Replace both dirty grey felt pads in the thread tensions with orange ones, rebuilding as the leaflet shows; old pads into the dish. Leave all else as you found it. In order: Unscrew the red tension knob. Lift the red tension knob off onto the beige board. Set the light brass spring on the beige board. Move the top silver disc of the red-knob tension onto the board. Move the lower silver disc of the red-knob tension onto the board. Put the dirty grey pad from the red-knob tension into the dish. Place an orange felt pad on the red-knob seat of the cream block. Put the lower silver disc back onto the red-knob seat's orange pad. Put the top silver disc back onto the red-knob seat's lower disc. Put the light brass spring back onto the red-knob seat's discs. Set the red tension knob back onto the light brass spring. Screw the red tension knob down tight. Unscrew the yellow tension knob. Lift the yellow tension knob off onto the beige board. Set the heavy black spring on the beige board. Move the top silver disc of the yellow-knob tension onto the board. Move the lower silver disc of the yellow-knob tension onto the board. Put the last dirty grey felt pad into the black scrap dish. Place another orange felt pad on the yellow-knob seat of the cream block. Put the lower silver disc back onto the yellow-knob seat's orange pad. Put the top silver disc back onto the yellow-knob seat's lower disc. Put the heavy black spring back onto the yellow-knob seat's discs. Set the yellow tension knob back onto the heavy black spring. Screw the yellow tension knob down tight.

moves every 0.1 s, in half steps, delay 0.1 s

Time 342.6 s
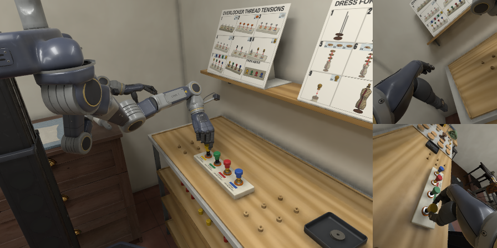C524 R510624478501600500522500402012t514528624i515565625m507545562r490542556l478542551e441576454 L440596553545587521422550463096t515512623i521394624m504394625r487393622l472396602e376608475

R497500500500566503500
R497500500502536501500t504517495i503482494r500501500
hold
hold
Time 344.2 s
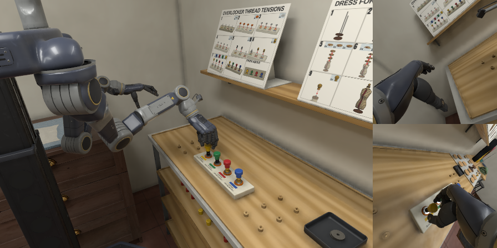C524 R510624479499600500586501449022t514521624i515573625m507544572r490541562l478540556e428588444 L440596553545587521422550463096t515512623i521394624m504394625r487393622l472396602e376608475

R500500497500400500500l500500502
R498498496501400498500r500500502
R498498496501400498500r500500502l501500501
R500500497500400500500r500500502
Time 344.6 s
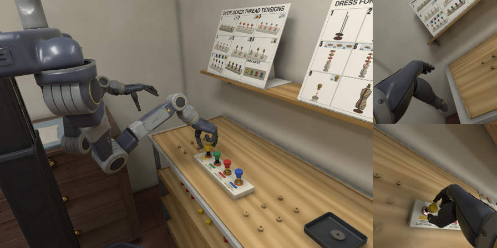C524 R510624478500600500594500533022t514521624i515573625m507543574r490541564l478540558e426601426 L440596553545587521422550463096t515512623i521394624m504394625r487393622l472396602e376608475

R500500497502400501500e532508488
R500500497502400501500r500499501l500499501
R498500499502400501500r500499501
R500500497500400503500
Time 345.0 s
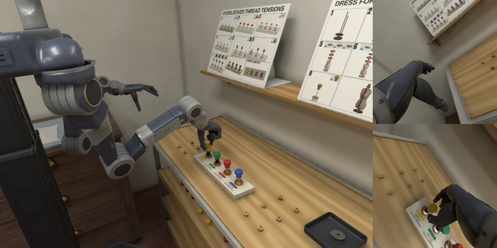C524 R510624478501600500553500585022t514521624i515573625m507543574r490540566l479540559e432602425 L440596553545587521422550463096t515512623i521394624m504394625r487393622l472396602e376608476

R500500497500400503500e575468533
R500498497502398501500
R498498499502398501500
R500498497500400500500
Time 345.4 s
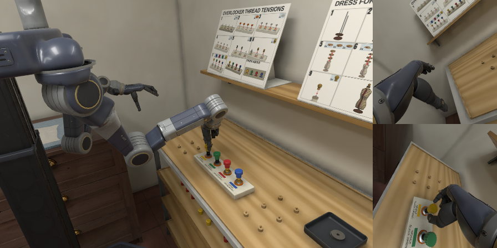C524 R509624479500600500469500595022t514521624i515573625m507543574r490540566l478539560e452594431 L440596553545587521422550463096t515512623i521394624m504394625r487393622l472396602e376608475

R500498497500400500500
R500498497500404500500
R500498497500418500500e561442515
R500498497500438500500
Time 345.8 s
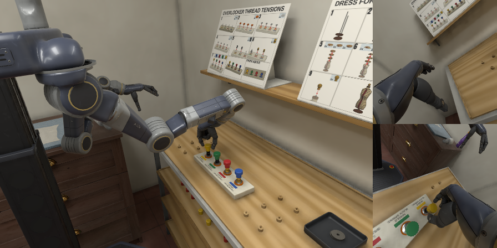C524 R510624479501600500418500557022t514521624i515573625m507543574r490540566l478539560e466585433 L440596553545587521422550463096t515512623i521394624m504394625r487393622l472396602e376608475

R498498496500466500500
R498498496
hold
hold
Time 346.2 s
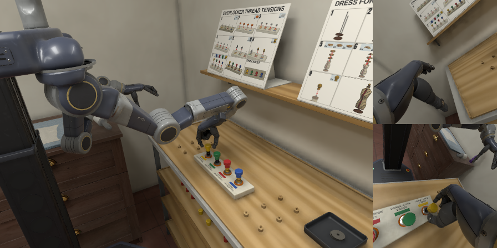C524 R510624478500600500408500538022t514521624i515573625m507543574r490540566l478539560e471579435 L440596553545587521422550463096t515512623i521394624m504394625r487393622l472396602e376608475

R498498499500502500500t501503500i500495500
R498500499500504500500t501504500
R498500499500504500500i500494500
R498498499500504500500t500503501i500494500
R498498499500506500500t500503501i500494500
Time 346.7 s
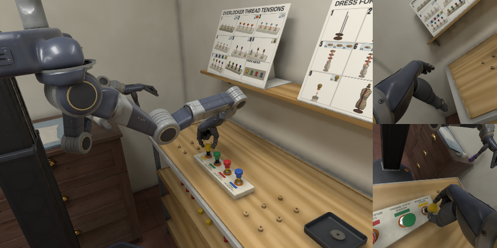C524 R510624478500600500408500540016t515525624i515568626m507543574r490540566l478539560e471579435 L440596553545587521422550463096t515512623i521394624m504394625r487393622l472396602e376608475

Rt500504500i500499499
R498500499500504500500i500500499
R498500499500506500500t500507498i501491498r500500499l501500499
R498498499502516501500t501513496i502484496m500500497r500500497l501500497
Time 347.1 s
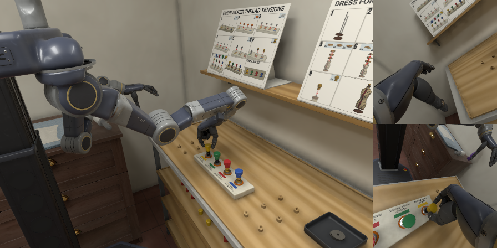C524 R510624478500600500410500543014t515527625i515567625m507543574r490540566l478539560e470580435 L440596553545587521422550463096t515512623i521394624m504394625r487393622l472396602e376608475

R498498499502532501500t501518495i503479494
R498498499501554498500t502518495i503481494m500500497r500500497
R500498497500576497500m500500497r500500497l501500497
R500498497500594500500m500500497e427550493
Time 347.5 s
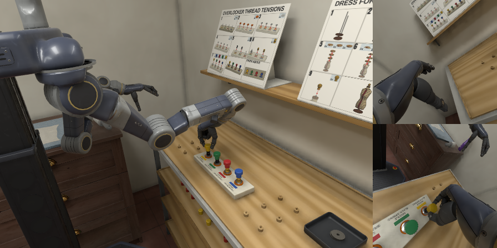C524 R510624479500600500429500570012t515527624i515564625m507544571r490540563l479539557e462588433 L440596553545587521422550463096t515512623i521394624m504394625r487393622l472396602e376608475

R498500499500604500500m500500497r500500497
R498500499500606500500m500500497r500500497l500500498
R498500496500606500500
R498500496500608500500t503518495m500500497r500501498l500501498e417534474
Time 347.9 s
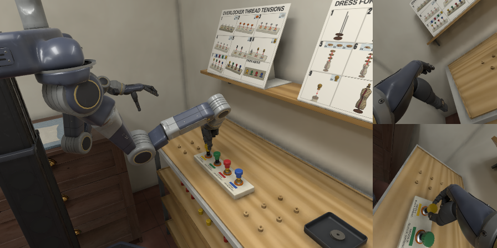C524 R510624479500600500490500599012t514527624i515564625m507544567r491540560l479539554e448596430 L440596553545587521422550463096t515512623i521394624m504394625r487393622l472396602e376608475

R498500499500608500500
R497500497500606500500m500500497r499501499
R497500497500604500500t504518495m500501498r499501499l500501499
R498500499497604500500
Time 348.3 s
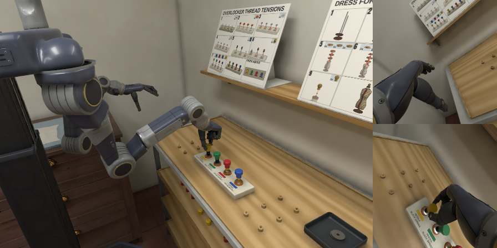C524 R510624478500600501566500575012t514528624i515565626m507544564r490541558l479540552e431602424 L440596553545587521422550463096t515512623i521394624m504394625r487393622l472396602e376608475

R497500500497606500500
R497500500499608502500r500501499l500501499e478466560
R497500500499608502500
R497500500497608500500
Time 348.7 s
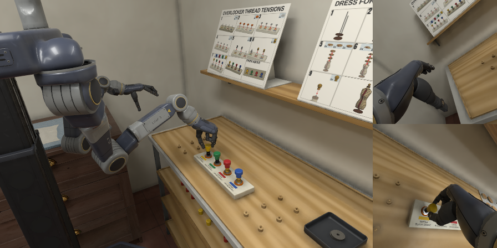C524 R510624478500600501600500503012t515527624i515564625m507545563r490541557l478541552e425599431 L440596553545587521422550463096t515512623i521394624m504394625r487393622l472396602e376608475

R497500500497610500500r500502499
R497500500497610500500
R497500500499608502500
R497500500499608502500
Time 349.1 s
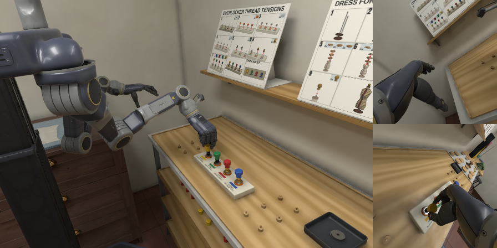C524 R510624478501600501562500421012t515528624i515565625m507545563r490543556l478542551e434581451 L440596553545587521422550463096t515512623i521394624m504394625r487393622l472396602e376608475

R499500502499606504500
R500498500500590503500
R500498500499570502500
R498498499500540503500
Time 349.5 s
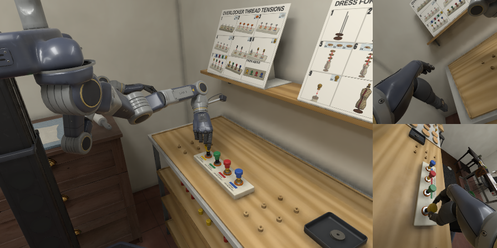C524 R510624478501600500499500400012t515528624i515565626m507545563r490543556l478542551e450568456 L440596553545587521422550463096t515512623i521394624m504394625r487393622l472396602e376608475

hold
R498498499502502501500
hold
R500498500t502514496i502485496
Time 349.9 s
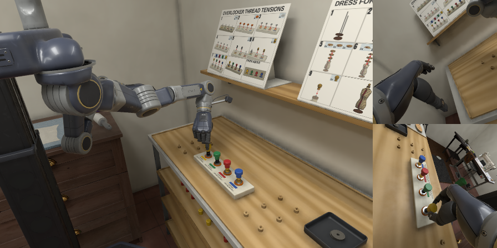C524 R510624478500600500481500402012t515528624i515565626m507545563r490543556l478542551e456564456 L440596553545587521422550463096t515512623i521394624m504394625r487393622l472396602e376608475

R500498500500496500500t501505499i501494499
R500500500500494500500t500499500i500501500
Rt500498500i500502500
R498500499500490500500t500496500i500502500
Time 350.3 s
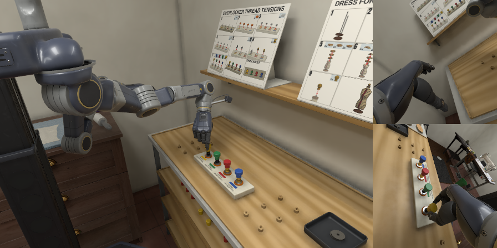C524 R510624478500600500483500401013t515527624i515566626m507545563r490543556l478542551e456564456 L440596553545587521422550463096t515512623i521394624m504394625r487393622l472396602e376608475

R500500497500458500500t500495500i500503500e451528505
R498498496500422500500t500495500i501505499m500499505r500499502l500499501
R497496497500404500500m500498507r500498506l501498505
R497496497500398500500i500502500m499498507r500498504l500498504
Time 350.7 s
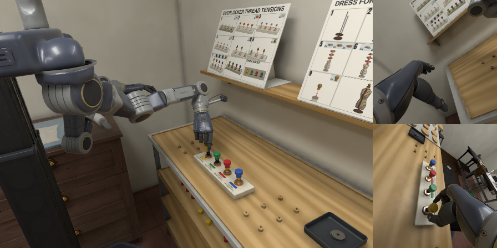C524 R510624479500600500524500403021t515522624i515571625m507544566r490543557l478541551e440575454 L440596553545587521422550463096t515512623i521394624m504394625r487393622l472396602e376608475

R500498497500398500500m499500506r500498507l501498506e424574450
R500500497500400500500
R500500497498400499500m500500502r500499505l501500504
R500498497500400497500m500501502l500500502
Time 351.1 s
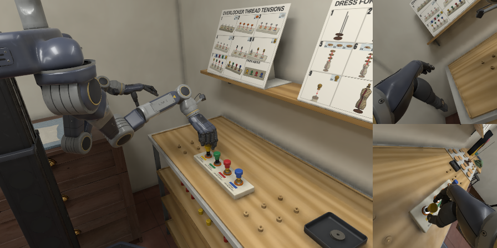C524 R510624479499600500585501448022t515521624i515573626m506543573r490540564l479539558e426591441 L440596553545587521422550463096t515512623i521394624m504394625r487393622l472396602e376608475

R498498496501400498500
R498498496500400500500
R500500497500400500500e509528453
R500500497502400501500
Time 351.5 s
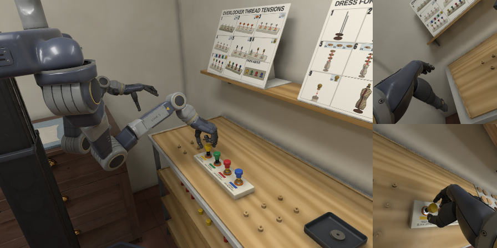C524 R510624479500600499597500522022t515521624i515573626m506544574r490540566l479539559e425601428 L440596553545587521422550463096t515512623i521394624m504394625r487393622l472396602e376608475

R500500497502400501500
R500500497502400501500
R500502497502400501500
R498500499502400501500e563478528
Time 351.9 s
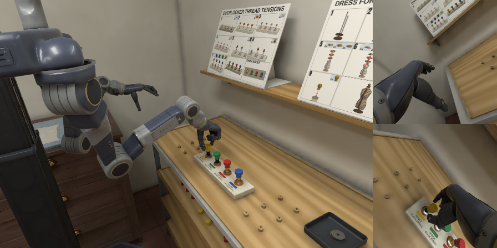C524 R510624478500600499562500578022t515521624i515573626m506544574r490540566l479539559e432602425 L440596553545587521422550463096t515512623i521394624m504394625r487393622l472396602e376608475

R498500499500400503500
R498498499500400503500
R500498497502400501500
R501498496502400501500
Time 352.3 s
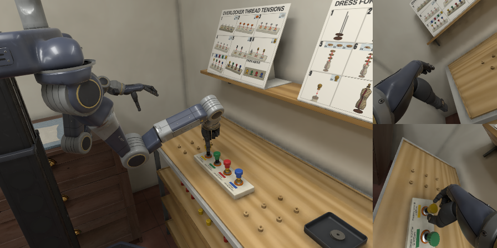C524 R509624479500600500481500598022t515521624i515573626m506544574r490540566l479539559e452594431 L440596553545587521422550463096t515512623i521394624m504394625r487393622l472396602e376608475

R501498496500400500500e584446519
R500496497500402500500
R498496499500416500500
R500498497500436500500
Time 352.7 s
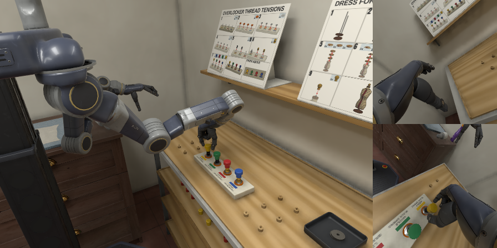C524 R510624479500600500424500565022t515521624i515573626m506544574r490540566l479539559e465585434 L440596553545587521422550463096t515512623i521394624m504394625r487393622l472396602e376608475

R498498496500464500500
R498498496500488500500
hold
hold
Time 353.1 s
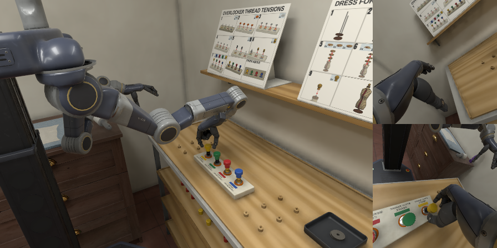C524 R510624478500600500408500538022t515521624i515573626m506544574r490540566l479539559e471579435 L440596553545587521422550463096t515512623i521394624m504394625r487393622l472396602e376608475

R498500499500502500500t500505500i500493500
R498500499500504500500
R498500499500506500500i500493499
Rt500504500i500493499
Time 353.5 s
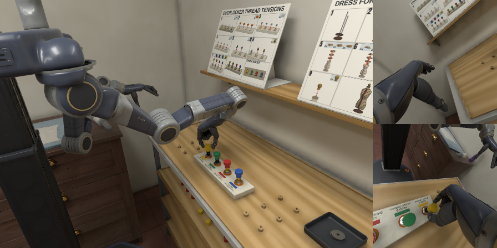C524 R510624478500600500409500541015t515525624i515567626m506544574r490540566l479539559e471580435 L440596553545587521422550463096t515512623i521394624m504394625r487393622l472396602e376608475

R498498499501504498500t500504500i500498499
R498498499501506498500t499500500
Rt500506498i501493498m500500499r500500499l500500499
R498498499502506501500t501512496i502486496m500500497r500500497l501500497
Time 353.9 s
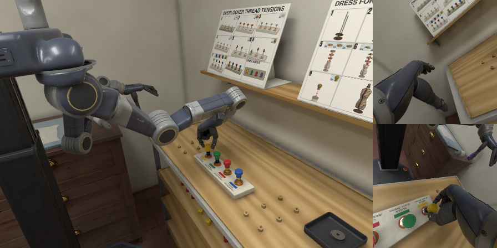C524 R510624478500600500410500543014t515526624i515566625m506544574r490540566l479539559e470580435 L440596553545587521422550463096t515512623i521394624m504394625r487393622l472396602e376608475

R500498497500516500500t502517495i503482495
R500498497500530500500m500500497r500500497
R498498499500554500500t502515496m500500497r500500497l501501497
R498498499500578500500m500500497
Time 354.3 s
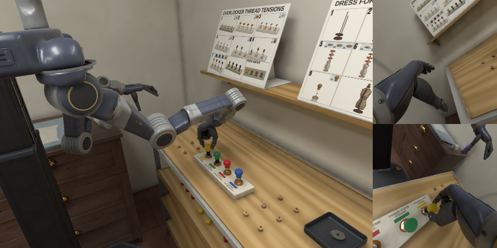C524 R510624479500600500419500559012t515528624i516565625m506544571r490540563l479539557e468583434 L440596553545587521422550463096t515512623i521394624m504394625r487393622l472396602e376608475

R498498499500594500500m500500497r500500497e426548494
R498498499500602500500t503516496m500500497r500500497l500500498
R500498497500606500500
R497498497500608500500i501485495m500500497r500501498l500500498
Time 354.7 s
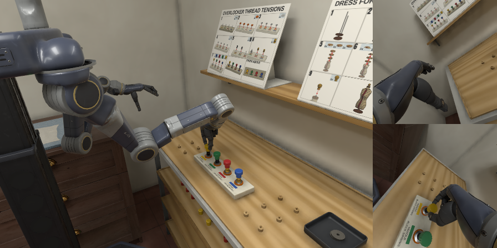C524 R510624479500600500490500599012t514527624i516564625m506544567r491540559l479540553e448596431 L440596553545587521422550463096t515512623i521394624m504394625r487393622l472396602e376608475

R497500497498608499500e414534474
R498500499498608499500t504516496m500500497r499501498l500501499
R498498499500606500500
R498498499500604500500
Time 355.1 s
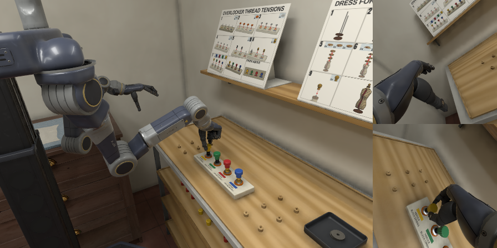C524 R510624478499600500566500575012t515528624i515565625m506544563r490541557l479540552e431602425 L440596553545587521422550463096t515512623i521394624m504394625r487393622l472396602e376608475

R498500499498604499500m500501499r500502499l500501499e457492516
R497500500498606499500
R497500500500608500500
R497500500499608502500
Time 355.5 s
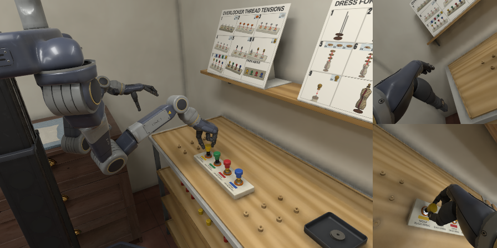C524 R510624478500600501600500503012t516528624i515565625m506545562r490542556l478541551e424598431 L440596553545587521422550463096t515512623i521394624m504394625r487393622l472396602e376608475

R497500500497608500500
R497500500497608500500
R497498500499608502500
R497498500497610503500
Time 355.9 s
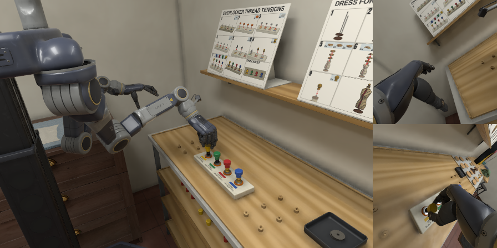C524 R510624478501600501577500436012t516528624i515565625m506545562r490542556l478541551e427589443 L440596553545587521422550463096t515512623i521394624m504394625r487393622l472396602e376608475

R500500500497608503500
R500500500499606502500
R498498499499590502500
R498498499500570503500
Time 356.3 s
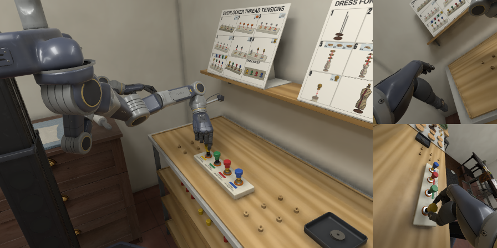C524 R510624478501600500500500400012t515528624i515565625m506545562r490542556l478541551e450568456 L440596553545587521422550463096t515512623i521394624m504394625r487393622l472396602e376608475

R498496499502540501500
R498496499502514501500
hold
hold
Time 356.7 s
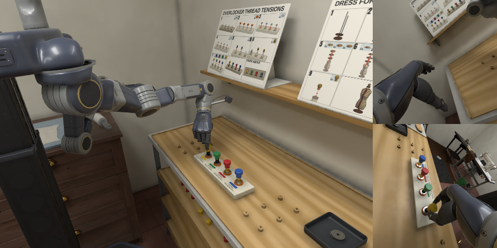C524 R510624478501600500481500402012t516528624i515565625m506545562r490542556l478541551e456564456 L440596553545587521422550463096t515512623i521394624m504394625r487393622l472396602e376608475

R498498499500496500500t501512497i502486496
Rt500504499i501495499
R498498499500496500500t500499500i500501500
R498500499500488500500t500498500i500502500
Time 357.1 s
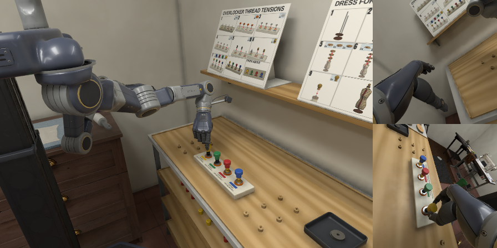C524 R510624478500600500484500401014t516527624i515567625m506545562r490542556l478541551e455564456 L440596553545587521422550463096t515512623i521394624m504394625r487393622l472396602e376608475

R500500497500454500500t500497500i500503500e448528505
R500500497500418500500t500496500i500503500
R497498497500402500500t499495500i500504500m500499505r500498503l501498502
R497498497500400500500m500499506r500498506l500498505
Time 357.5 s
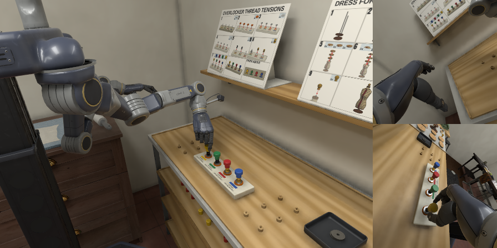C524 R510625479500600501526501404018t516524624i515570625m506545563r490542556l478541551e444571456 L440596553545587521422550463096t515512623i521394624m504394625r487393622l472396602e376608475

R500498497498400499500m500500506r500498506l500499504e424574450
R501498496498400499500m500500506r500500503l500501504
R498500496500400500500m500500505r500500502l501500504
R498500499500400500500m500500502r500500502l501499504
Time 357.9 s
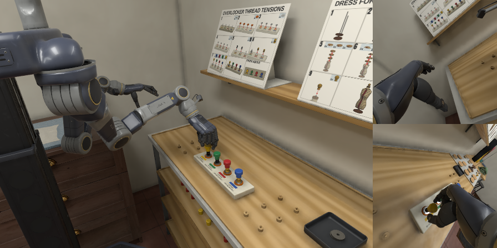C524 R510624479499600500586501449022t515521624i515573626m506544571r490540562l478540556e427588445 L440596553545587521422550463096t515512623i521394624m504394625r487393622l472396602e376608475

R500498497501400498500m500500502
R500498497501400498500r500500502
R500500497500400500500r500500502
R498500496500400500500m500500501e523518467
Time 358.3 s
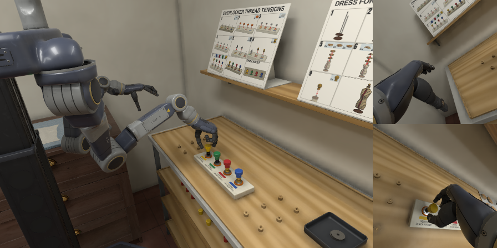C524 R510624479500600500594500533022t515521624i515573626m506544573r490540565l479539559e425601428 L440596553545587521422550463096t515512623i521394624m504394625r487393622l472396602e376608476

R498500496500400500500
R500500497502400501500
R500500497502400501500
R500500497502400501500e567478529
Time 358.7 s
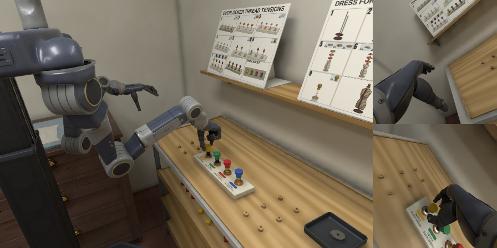C524 R510624478501600500545500589022t515521624i515573626m507544574r490540566l479539559e435601426 L440596553545587521422550463096t515512623i521394624m504394625r487393622l472396602e376608475

R500500497500398503500
R498498499500398503500
R500498497502400501500
R500498497502400501500
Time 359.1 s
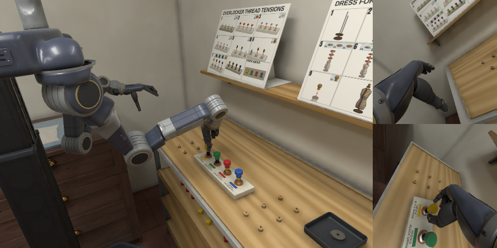C524 R509624479500600500479500598022t515521624i515573626m507544574r490540566l479539559e447596431 L440596553545587521422550463096t515512623i521394624m504394625r487393622l472396602e376608475

R500498497500400500500e582444518
R500498497500404500500
R500498497500418500500
R498498496500438500500
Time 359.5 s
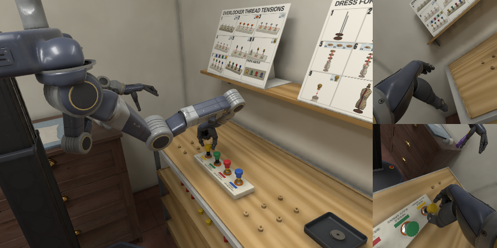C524 R510624479500600500418500557022t515521624i515573626m507544574r490540566l479539559e465585434 L440596553545587521422550463096t515512623i521394624m504394625r487393622l472396602e376608475

R498498496500466500500
R500498497
hold
hold
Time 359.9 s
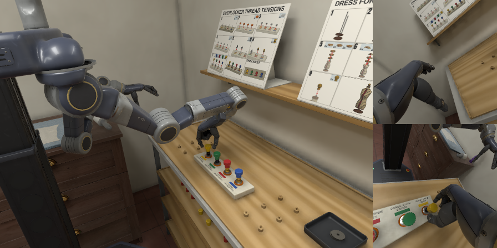C524 R510624478500600500408500538022t515521624i515573626m507544574r490540566l479539559e471579435 L440596553545587521422550463096t515512623i521394624m504394625r487393622l472396602e376608475

R498498499500502500500t500504500i500495500
R498500499500504500500i500494500
R497500500500504500500t500504500i500494500
R498498499500504500500t500504500i500494500
R498498499500506500500i501494500
